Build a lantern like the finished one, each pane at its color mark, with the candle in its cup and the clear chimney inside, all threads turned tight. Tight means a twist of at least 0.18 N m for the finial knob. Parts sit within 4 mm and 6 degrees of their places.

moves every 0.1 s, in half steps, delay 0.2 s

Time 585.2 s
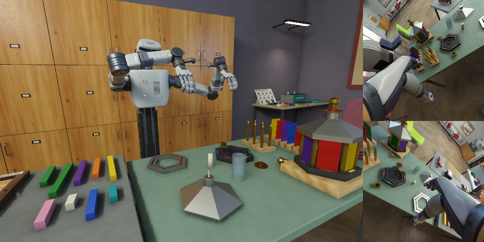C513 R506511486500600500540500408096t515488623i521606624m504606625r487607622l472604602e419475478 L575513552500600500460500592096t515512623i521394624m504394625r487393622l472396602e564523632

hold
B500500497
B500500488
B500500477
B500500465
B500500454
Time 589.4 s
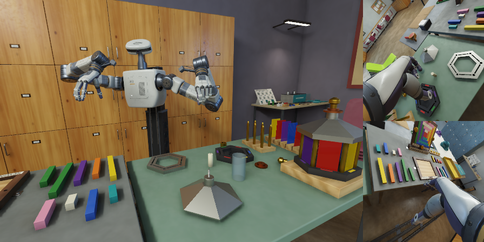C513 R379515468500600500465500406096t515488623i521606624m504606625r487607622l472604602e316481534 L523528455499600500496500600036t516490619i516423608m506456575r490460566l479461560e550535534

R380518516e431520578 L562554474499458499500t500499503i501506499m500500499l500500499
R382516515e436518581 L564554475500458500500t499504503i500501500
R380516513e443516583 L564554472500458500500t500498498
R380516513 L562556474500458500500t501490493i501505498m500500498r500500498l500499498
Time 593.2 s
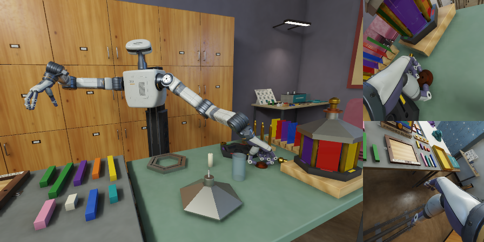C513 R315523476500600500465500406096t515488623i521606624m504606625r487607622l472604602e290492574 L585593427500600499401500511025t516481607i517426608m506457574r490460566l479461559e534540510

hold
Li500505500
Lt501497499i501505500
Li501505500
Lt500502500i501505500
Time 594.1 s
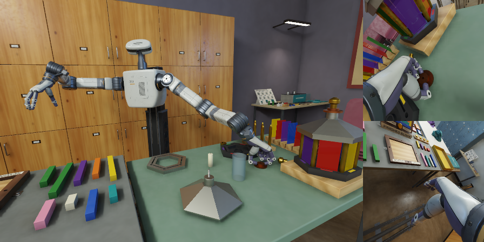C513 R315523476500600500465500406096t515488623i521606624m504606625r487607622l472604602e290492574 L585594427500600499401500511018t517478606i518434607m506457574r490460566l479461559e534540510

Lt500494498i501507498m500500497r500500497
Lm500500497r500500497l501499498
L500484500m500500497l501499498
L500456500m500500497r500500497l500500498
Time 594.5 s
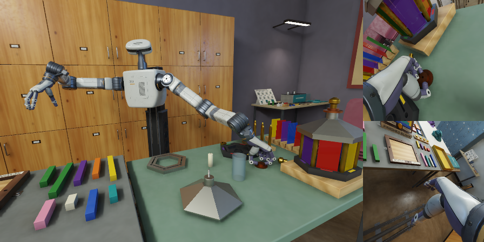C513 R315523476500600500465500406096t515488623i521606624m504606625r487607622l472604602e290492574 L585594427500600499401500511015t517475606i517433607m506457570r490460562l479461556e534540510

L490424507m500500497l500500498
L474404516500502500500
L449408530500506500500t501495498m500500497r500499498l500499498e537490545
L428428543500508500500
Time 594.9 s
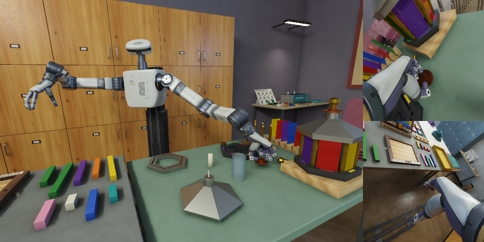C513 R315523476500600500465500406096t515488623i521606624m504606625r487607622l472604602e290492574 L584584428500600499401500511015t517474606i517433608m506456566r490460559l479460553e538538513

L409456552501510501500
L399478558501510501500m500499499r499499499l500499499
L395492559501512501500
L395498559501512501500
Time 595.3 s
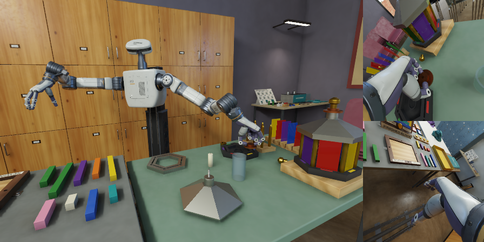C513 R315523476500600500465500406096t515488623i521606624m504606625r487607622l472604602e290492574 L569571436500600499401501516015t517475607i517433608m506456564r491459557l479459552e543541524

L395498559501512501500m500499499r500499499e496530541
L395498559501510501500e495526534
L395498559501510501500e491524529
R500500500 L395496559501510501500e490522522
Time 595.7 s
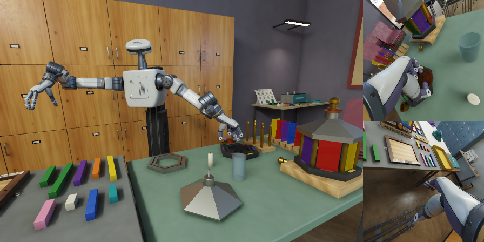C513 R315524476500600500465500406096t515488623i521606624m504606625r487607622l472604602e290492574 L549571447500600499403501524016t517475607i517433608m506455563r490458556l478459551e542547533

L395500557501512501500e516486515
L392506556501512501500e544444504
L407526552501510501500e551422494
L425556543501508501500e539434489
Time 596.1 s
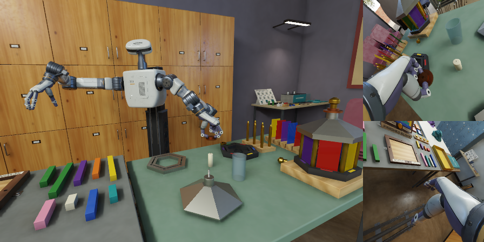C513 R315524476500600500465500406096t515488623i521606624m504606625r487607622l472604602e290492574 L529570458500600499405501531016t517475607i517433608m506455562r490458556l478459551e545545536

L450576528e520462493
L474578516e504490499
L491556505
L499528501
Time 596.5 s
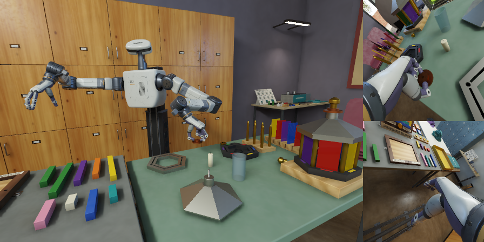C513 R315524476500600500465500406096t515488623i521606624m504606625r487607622l472604602e290492574 L516579465501600499406501535016t517475607i517433608m506455562r490458556l478459551e550537535

hold
hold
L500500500
hold
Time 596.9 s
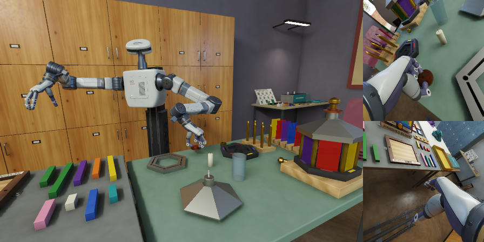C513 R315524476500600500465500406096t515488623i521606624m504606625r487607622l472604602e290492574 L515586466500600499406500535016t517475607i517433608m506455562r490458556l478459551e549538535

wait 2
L500522500500500503500
L501540499501500504500
L501544501501500504500
L501530499500500503500
L500516500
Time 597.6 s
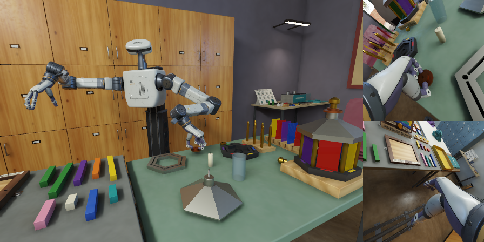C513 R315524476500600500465500406096t515488623i521606624m504606625r487607622l472604602e290492574 L515591466498600500407498535016t517475607i517433608m506455562r490458556l478459551e548540537

hold
hold
L500502500
hold
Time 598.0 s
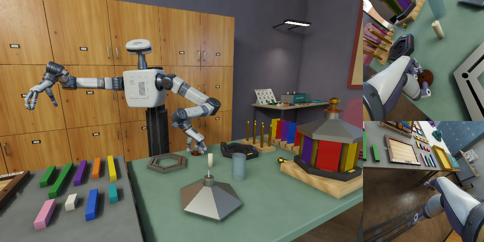C513 R315524476500600500465500406096t515488623i521606624m504606625r487607622l472604602e290492574 L515594466497600500406497535016t517475607i517433608m506455562r490458556l478459551e548541538

hold
hold
Lt500497499i501504499
Lt500499500i500501500
Lt500502500i500498500
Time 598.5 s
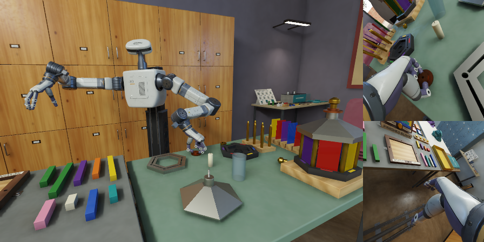C513 R315524476500600500465500406096t515488623i521606624m504606625r487607622l472604602e290492574 L515594466497600500406497535016t517475607i517433608m506455562r490458556l478459551e548541538

Lt499505501i499496500
Lt499507500i499493500m500501503r500501502l500501501
Li499492500m500501506r500503503l500501504
L500500500t500502499i499493500r500501506l500501503
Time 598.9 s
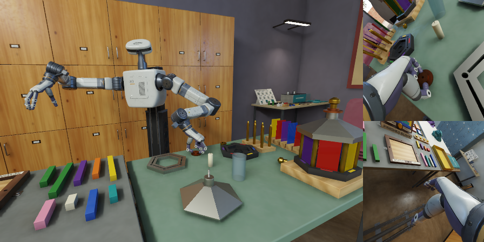C513 R315524476500600500465500406096t515488623i521606624m504606625r487607622l472604602e290492574 L515594466497600500407497535022t517479607i517430607m506455563r490458557l478459551e548541538

Li499495500m500500506r500501504l501501505
Lm500500506r500500503l501501504
Lr500500502l501501504
Li500500501m500501503r500500502l500500502
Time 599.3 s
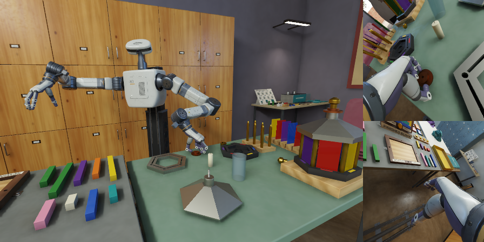C513 R315524476500600500465500406096t515488623i521606624m504606625r487607622l472604602e290492574 L515594466497600500407497535027t517481607i516423607m506456571r490460562l479460557e548541538

Lr500500502l500500502
L500490500i500501501m500500501r500500502
L500470500i500501501r500500502
L500454500i500502500
L500450500
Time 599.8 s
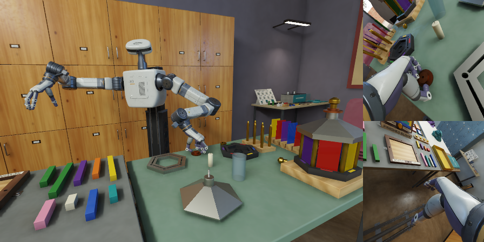C513 R315524476500600500465500406096t515488623i521606624m504606625r487607622l472604602e290492574 L515593466497600500407497535026t517481606i516423608m506457574r490460565l479461560e549540537

L500464500e509482492
L500482500
L500494500
hold
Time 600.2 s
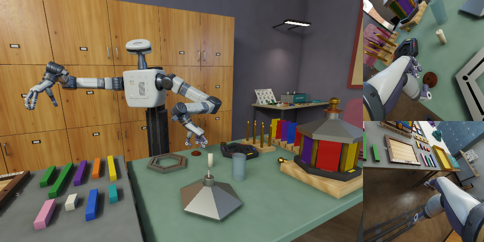C513 R315524476500600500465500406096t515488623i521606624m504606625r487607622l472604602e290492574 L515584466497600500407497535026t517481606i516425608m506456574r490460566l479461560e550537536

hold
Lt500500501i500499502m500500501
Lt502504508i500493510m499499511
Lt501513515i501481516m499486534
Lt500524515i505474513m499464546
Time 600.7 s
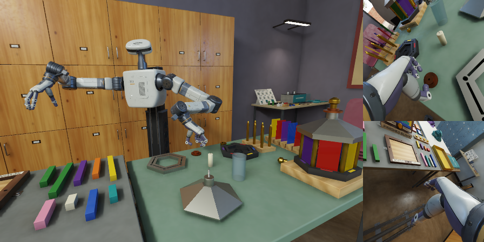C513 R315524476500600500465500406096t515488623i521606624m504606625r487607622l472604602e290492574 L515584466497600500407497535026t517481607i516424609m506456575r490460566l479461560e550537536

Lt497526508i506481506m501443537
Lt500518502i504492501m501457517
Lt499508500i504496500m501474502
Lt499502499m501488499
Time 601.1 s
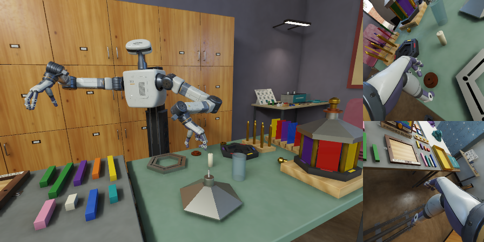C513 R315524476500600500465500406096t515488623i521606624m504606625r487607622l472604602e290492574 L515584466497600500407497535088t516507624i521397625m505412625r490460566l479461560e550537536

hold
Lt499501500m500496500
hold
hold
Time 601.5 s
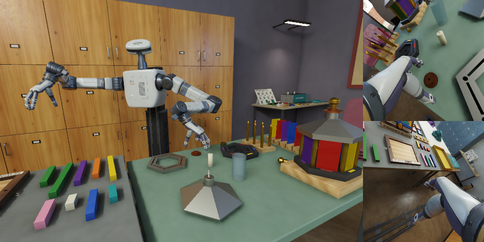C513 R315524476500600500465500406096t515488623i521606624m504606625r487607622l472604602e290492574 L515584466497600500406497535096t515512623i524394624m507394625r490460566l479461560e550537536

hold
hold
L525498513500488500500t500496501i500506501m500505500
L548494527500476500500t500488501i500516501m500513500e517480525
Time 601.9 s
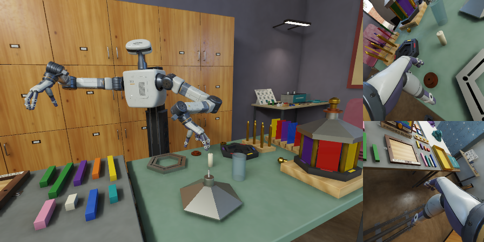C513 R315524476500600500465500406096t515488623i521606624m504606625r487607622l472604602e290492574 L515584466497600500406497535096t515512623i524394624m506394625r490460566l479461560e550537536

L566490538501466499500t500486501m500513500e528458528
L571488541501462499500t500487500i500512500m500512500e531448529
L574488541501460499500t500488500i500512500m500512500e527452533
L573490542501460499500t500488500i500506500m500512500e522460537
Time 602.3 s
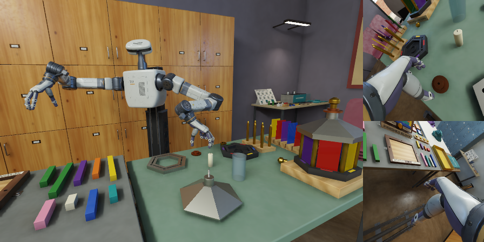C513 R315523476500600500465500406096t515488623i521606624m504606625r487607622l472604602e290492574 L524583471497600499402497520077t515500624i524409625m506406625r490460566l479461560e553533540

L573488542500460497500t500493500i500505500m500505500e515474540
L576488542502460496500t500495500i500503500m500505500e507494544
L576488542503460497500t500497500m500502500e500512548
L574490541501462499500t501487499i499507499m500507499r500499498l500500498e496520549
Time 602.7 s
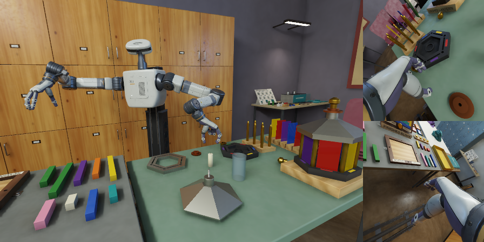C513 R315524476500600500465500406096t515488623i521606624m504606625r487607622l472604602e290492574 L540580480499600499401498490055t515488624i524419625m506418625r490460566l479461560e557526549

L573494542501462499500t500496500i500503500m500502500r500499500l500500499e493518544
L566502538500464497500t500502500i500499500m500500501r500500501l501500500e497510535
L545520527500476497500m500498501l500500501e498504518
L522534513501488499500l500500501
